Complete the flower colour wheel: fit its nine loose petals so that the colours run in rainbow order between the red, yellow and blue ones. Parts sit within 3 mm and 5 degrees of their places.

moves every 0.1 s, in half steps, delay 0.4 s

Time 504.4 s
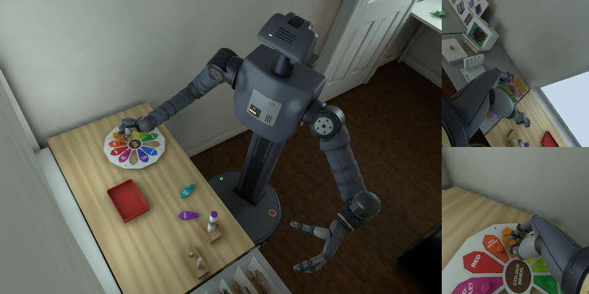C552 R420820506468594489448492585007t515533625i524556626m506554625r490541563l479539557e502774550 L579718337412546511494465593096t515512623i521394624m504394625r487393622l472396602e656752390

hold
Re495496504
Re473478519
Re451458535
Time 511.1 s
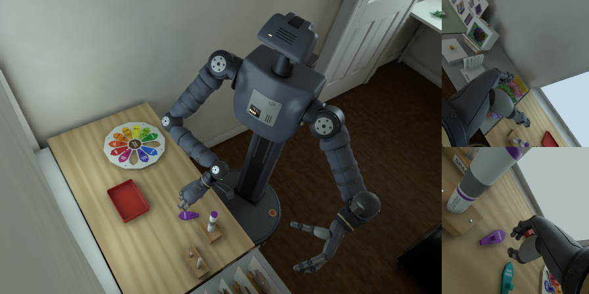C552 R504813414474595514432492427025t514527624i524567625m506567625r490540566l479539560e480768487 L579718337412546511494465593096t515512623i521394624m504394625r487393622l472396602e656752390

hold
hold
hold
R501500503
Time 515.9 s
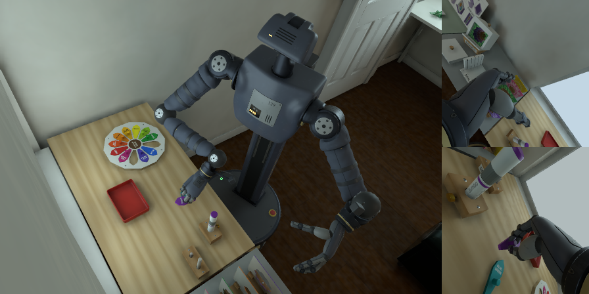C552 R502808422467594506456491410007t515533624i524556626m507556625r490541563l479539557e471764495 L579718337412545511494465593096t515512623i521394624m504394625r487393622l472396602e656752390

R448488574499462502500
R445492570500462500500
R443494566500462500500
R440496563497464501500
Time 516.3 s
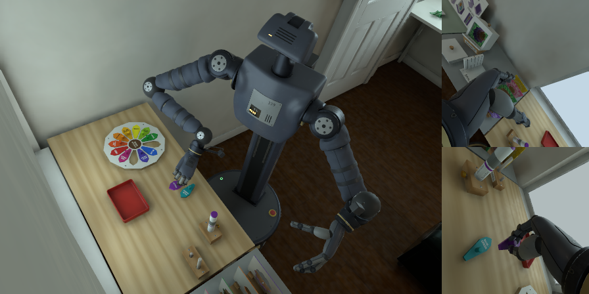C552 R493803439465594496483489402007t515533624i524556626m507556625r490541563l479539557e457749517 L579718337412545511494465593096t515512623i521394624m504394625r487393622l472396602e656752390

R437498559497464501500
R434500557497462501500
R432500552497462501500
R444504542498470499500
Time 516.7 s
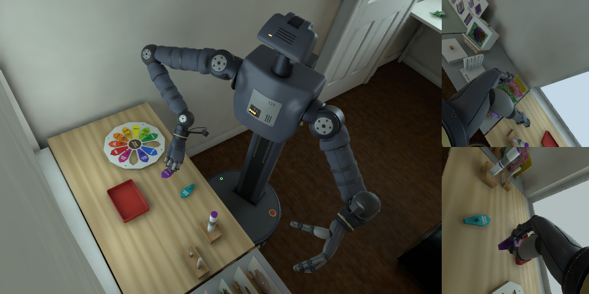C552 R481801453467593486511489401007t515533624i524556626m507556625r490541563l479539557e453726542 L579718337412545511494465593096t515512623i521394624m504394625r487393622l472396602e656752390

R457504529498476499500
R464506524500480500500
R460508526500480500500
R446512532498474499500
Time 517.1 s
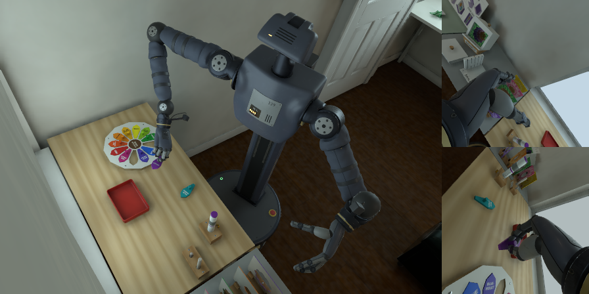C552 R467801465470592475537487408007t515533624i524556626m507556625r490541563l479539557e458708557 L579718337412545511494465593096t515512623i521394624m504394625r487393622l472396602e656752390

R427516537498468499500
R420526540498464499500
R422530537498464499500
R433534529498468499500
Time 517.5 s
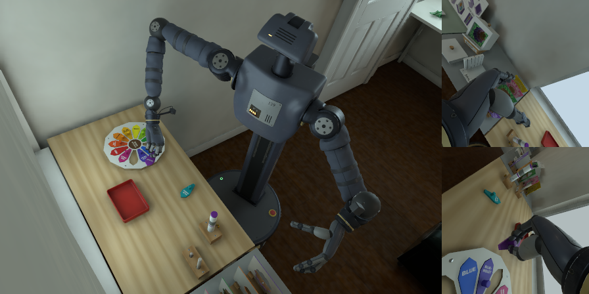C552 R459802470475592471551487415007t515533624i524556626m507556625r490541563l479539557e460705560 L579718337412546511494465593096t515512623i521394624m504394625r487393622l472396602e656752390

R448538524498476499500
R469536515500486500500
R484532507500492500500
R494524503
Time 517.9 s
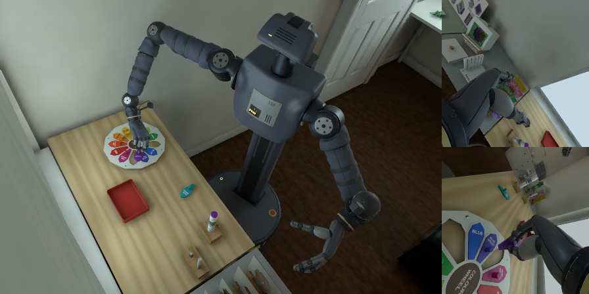C552 R441809479485592463573485433007t515533624i524556626m507556625r490541563l479539557e457710555 L579718337412546511494465593096t515512623i521394624m504394625r487393622l472396602e656752390

R499516502
hold
R501502498501500503500
hold
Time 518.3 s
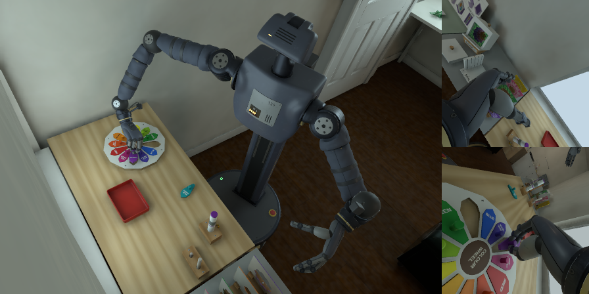C552 R436815481488591461578484439007t515533624i524556626m507556625r490541563l479539557e455714551 L579718337412546511494465593096t515512623i521394624m504394625r487393622l472396602e656752390

hold
hold
hold
R500498500
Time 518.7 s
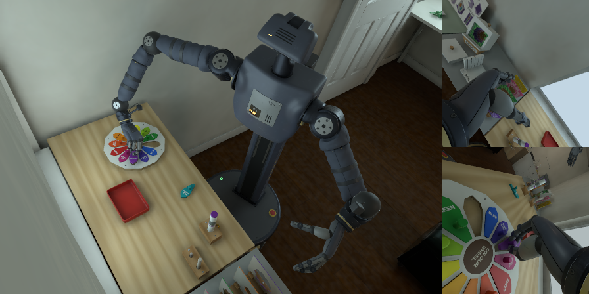C552 R436817481487592462578485439007t515533624i524556626m507556625r490541563l479539557e454715550 L579718337412546511494465593096t515512623i521394624m504394625r487393622l472396602e656752390

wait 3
R500504500501500498500e494498490
R499508502
R497510501501500498500
R500514504503498499500
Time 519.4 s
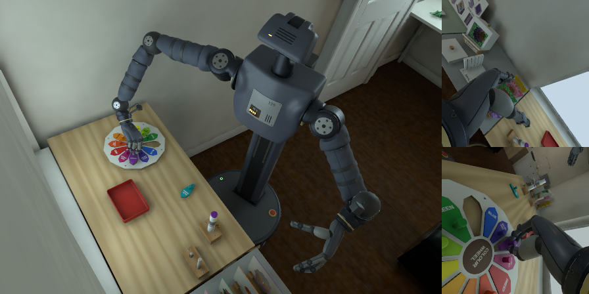C552 R436816481487592462578485439007t515533624i524556626m507556625r490541563l479539557e454715550 L579718337412546511494465593096t515512623i521394624m504394625r487393622l472396602e656752390

R499512506
R499508506503500499500
R501506503507500499500
R501504498512500502500
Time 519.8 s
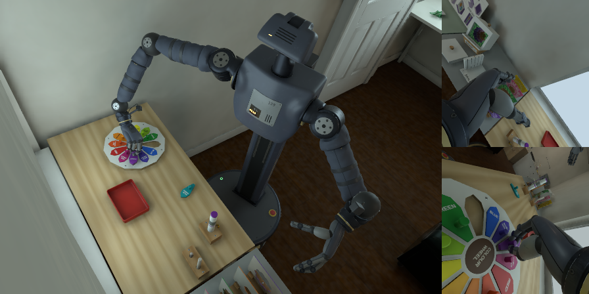C552 R436818481489592463578485439007t515533624i524556626m507556625r490541563l479539557e453716547 L579718337412546511494465593096t515512623i521394624m504394625r487393622l472396602e656752390

R500504496512500502500
R499504497511500501500
R501502498507500499500
hold
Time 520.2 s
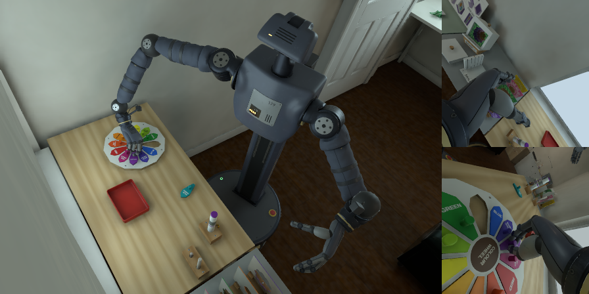C552 R436820482489593466578487439007t515533624i524556626m507556625r490541563l479539557e453716547 L579718337412546511494465593096t515512623i521394624m504394625r487393622l472396602e656752390

hold
hold
Rt501502500i500499500m500499500
Rt500501500i500501500m500499500
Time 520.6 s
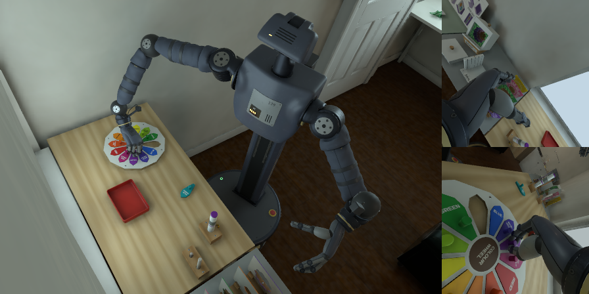C552 R436821482488595473578492438007t515533624i524556626m507556625r490541563l479539557e453716546 L579718337412546511494465593096t515512623i521394624m504394625r487393622l472396602e656752390

Rt500498500i500502500m500502500
Rt500497500i500503500m500503500
Rt500496500i500504500m500504500
Rt500495500i500508500m500508500r500500501l500500501
Rt500498500r500500502l500500502
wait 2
Rr500499501l500500501
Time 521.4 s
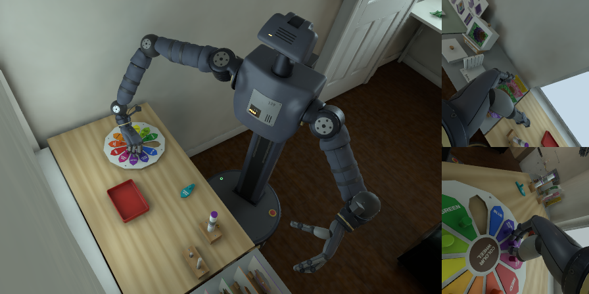C552 R436821482488595473578492438013t515530625i524559626m507558626r490541563l479539557e453716546 L579718337412546511494465593096t515512623i521394624m504394625r487393622l472396602e656752390

R500498500
R500492500
R500482500
R500470500
R504464500502504501500
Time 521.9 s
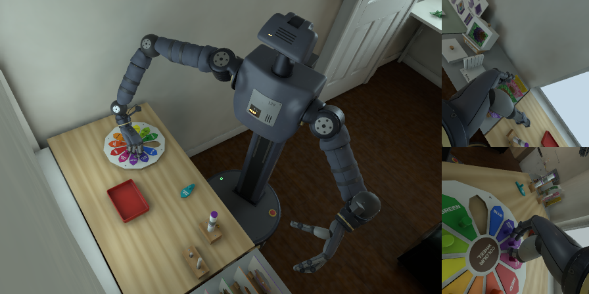C552 R436821482488595473578492438022t515528625i524566626m507565626r490541565l479539559e453716546 L579718337412546511494465593096t515512623i521394624m504394625r487393622l472396602e656752390

R513462505503510499500
R526466507502516497500
R539474512505524496500
R550480514505532496500
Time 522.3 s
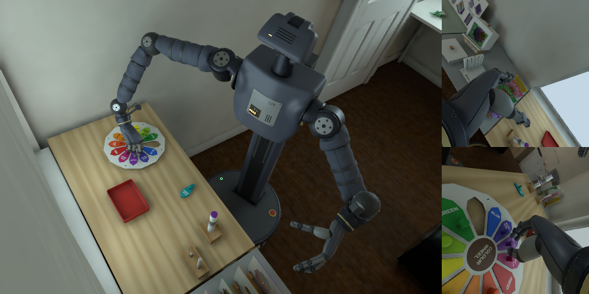C552 R436817482488595472578492438022t515528625i524566626m507565626r491540566l478539559e453714548 L579718337412546511494465593096t515512623i521394624m504394625r487393622l472396602e656752390

R556484515504536493500
R558488514505536491500t500499500m500501500
R557492513505538491500
R555492512504538493500
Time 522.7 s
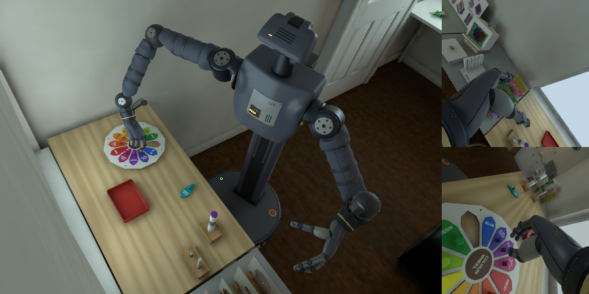C552 R441810483487596477570492429022t515528625i524566626m507565626r491540566l478539559e457709556 L579718337412546511494465593096t515512623i521394624m504394625r487393622l472396602e656752390

R556494510504538493500
R554494509503538490500i500501500
R552496506503538490500
R549498502500538491500
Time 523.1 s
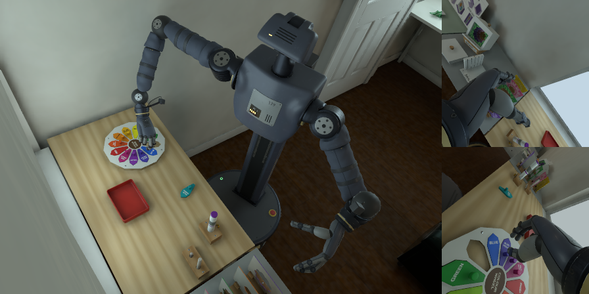C552 R453808487486598484548492413023t515528625i524566626m507566626r491540566l478539559e463703564 L579718337412546511494465593096t515512623i521394624m504394625r487393622l472396602e656752390

R550498500500538491500
R548498497500538491500t500499500m500501500e512512516
R546500496500536491500e498510499
R542500491499538490500e487512486
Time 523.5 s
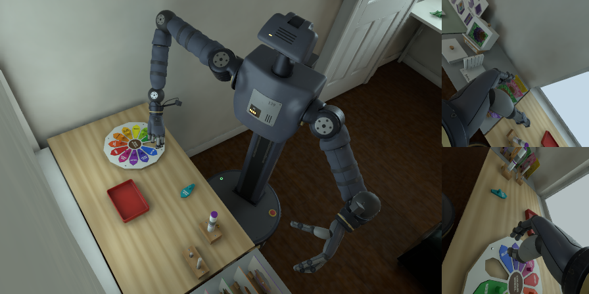C552 R465806489489599490521492402024t515527625i524566626m507566626r491540566l478539559e466700568 L579718337412546511494465593096t515512623i521394624m504394625r487393622l472396602e656752390

R539500487499538490500e477510476
R538502485498538492500i500501500e466518463
R537502482498538492500e457528453
R535502478498538492500
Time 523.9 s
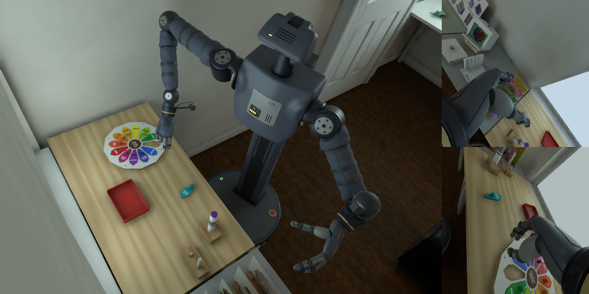C552 R475806489493599493492492401025t515527625i524566626m507567626r491540566l478539559e469702570 L579718337412546511494465593096t515512623i521394624m504394625r487393622l472396602e656752390

R532504475496538491500
R530504471495538493500e468556439
R529504468495538493500
R528506465495538493500
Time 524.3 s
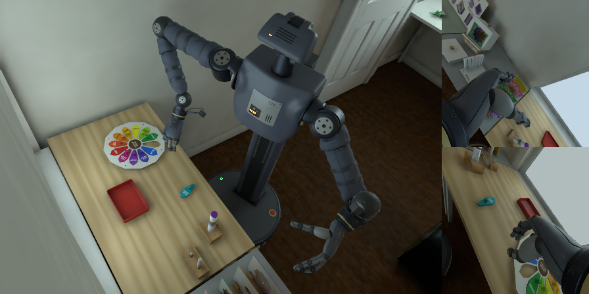C552 R484806485498600492464492407026t515526625i524567626m507567626r491540566l478539559e462706563 L579718337412546511494465593096t515512623i521394624m504394625r487393622l472396602e656752390

R524504461494538494500
R523506458496538495500
R523506455494538494500
R520508452493538496500
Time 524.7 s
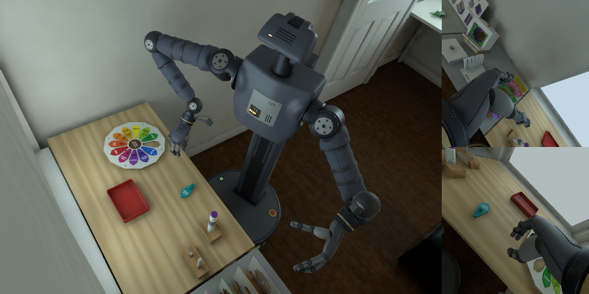C552 R491807479502599489439492421026t515526625i524567626m507567626r491540566l478539559e455718550 L579718337412546511494465593096t515512623i521394624m504394625r487393622l472396602e656752390

R518510451493538496500e515572419
R519510449492538498500e520568419
R518510446492538498500
R518514443492538498500
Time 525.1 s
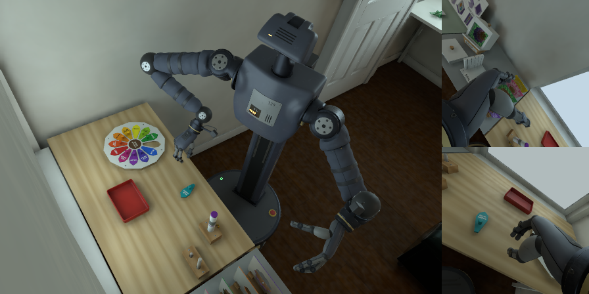C552 R496808470503599484419493442026t515526625i524567626m507567626r491540566l478539559e453733534 L579718337412546511494465593096t515512623i521394624m504394625r487393622l472396602e656752390

R516516442492538498500
R516514447492536498500
R513512452491532500500e538542448
R510510462493524501500
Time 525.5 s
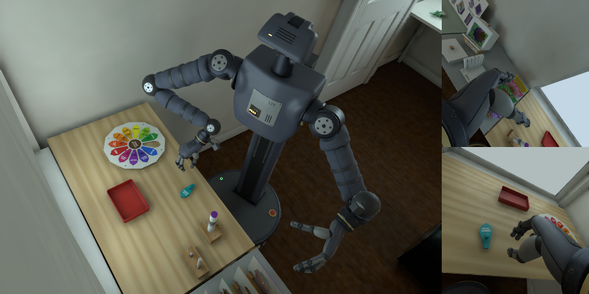C552 R500810458499597477406492468026t515526625i524567626m507567626r491540566l478539559e457748518 L579718337412546511494465593096t515512623i521394624m504394625r487393622l472396602e656752390

R507508472496516500500
R504504484498510499500
hold
hold
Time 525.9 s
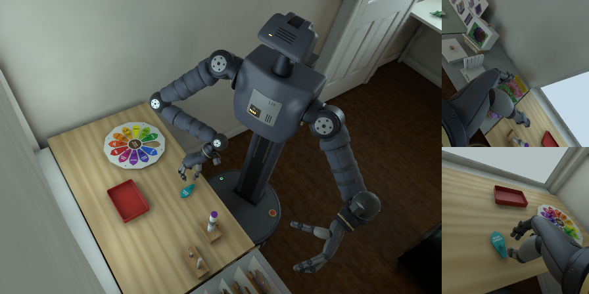C552 R503814447494596472400492495026t515526625i524567626m507567626r491540566l478539559e466760506 L579718337412546511494465593096t515512623i521394624m504394625r487393622l472396602e656752390

hold
hold
R500508500
R498516499
